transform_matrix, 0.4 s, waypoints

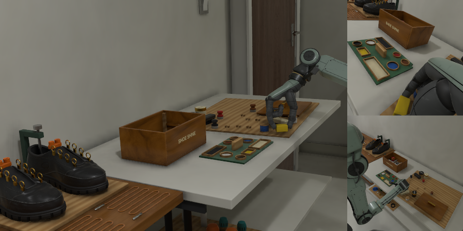R 452 59 42, -14 31 -94, 92 40 0, 20, tips 20 29 148, 21 83 150, 8 53 84, -13 49 75. Base. Camera 85 1625 481, 44 -87 -24, -90 -44 -5
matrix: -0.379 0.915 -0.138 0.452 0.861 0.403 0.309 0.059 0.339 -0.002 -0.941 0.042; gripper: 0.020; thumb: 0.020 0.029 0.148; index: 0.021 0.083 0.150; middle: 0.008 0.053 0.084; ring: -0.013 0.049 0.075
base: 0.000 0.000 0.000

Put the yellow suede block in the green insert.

matrix: -0.638 0.736 -0.228 0.469 0.693 0.677 0.246 0.133 0.336 -0.001 -0.942 0.065; gripper: 0.005; thumb: 0.021 0.041 0.146; index: 0.021 0.071 0.147; middle: 0.008 0.053 0.079; ring: -0.013 0.050 0.071
